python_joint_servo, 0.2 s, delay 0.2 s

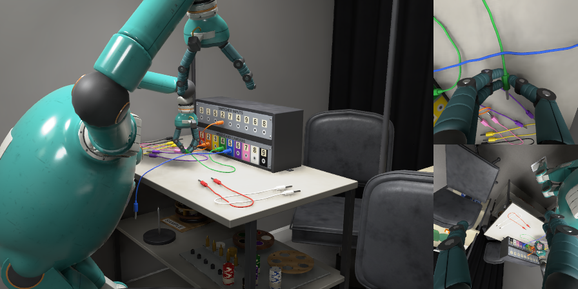R joints 108 128 -29 103 139 -115 -116, 280 -402 392, 25 25 -94, -83 55 -7, 126, tips 0 -75 146, 12 74 147, -12 74 147. L joints 94 104 -64 126 99 -84 51, 407 355 65, 0 5 -100, -100 -8 -1, 6, tips 0 12 144, 12 -11 146, -12 -11 146. Torso joints 367. Base. Camera -17 -1315 490, 30 92 -23, 95 -31 0
right.servo_j([1.887, 2.239, -0.503, 1.792, 2.426, -2.013, -2.025])
right.gripper.move(0.126)
right.move_thumb(0.000, -0.075, 0.146)
right.move_index(0.012, 0.074, 0.147)
right.move_middle(-0.012, 0.074, 0.147)
left.servo_j([1.635, 1.810, -1.117, 2.193, 1.727, -1.459, 0.894])
left.gripper.move(0.006)
left.move_thumb(0.000, 0.012, 0.144)
left.move_index(0.012, -0.011, 0.146)
left.move_middle(-0.012, -0.011, 0.146)
torso.move(0.367)
base.move(0.000, 0.000, 0.000)

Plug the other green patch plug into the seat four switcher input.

right.servo_j([1.888, 2.239, -0.505, 1.792, 2.426, -2.012, -2.026])
left.servo_j([1.788, 1.651, -1.090, 2.102, 1.772, -1.610, 0.537])
left.gripper.move(0.000)
left.move_thumb(0.000, -0.016, 0.127)
left.move_index(0.012, 0.010, 0.134)
left.move_middle(-0.012, 0.014, 0.133)
